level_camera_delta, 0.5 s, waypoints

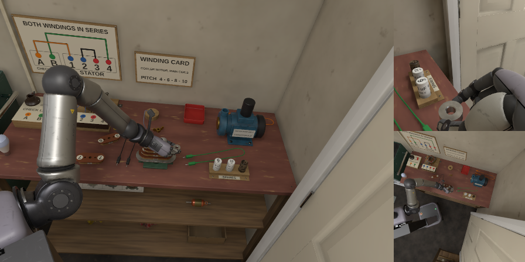R 11 784 680, 58 64 50, 65 0 -76, 14, tips 13 21 104, 12 57 105, 5 38 53, -9 35 48. Base. Camera 921, 8 71 70, 99 -12 0

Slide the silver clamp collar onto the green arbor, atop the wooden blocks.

R420476531500501500486t502515496i503485496m500500500r500501499
